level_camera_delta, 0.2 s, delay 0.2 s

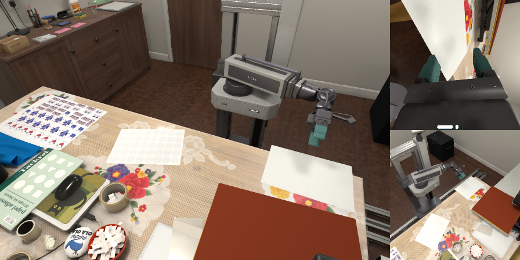R 443 628 646, -36 48 -80, -20 -88 -44, 70. Base. Camera 701, -2 66 75, 100 3 0

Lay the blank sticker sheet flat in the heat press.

R500549500500500500500
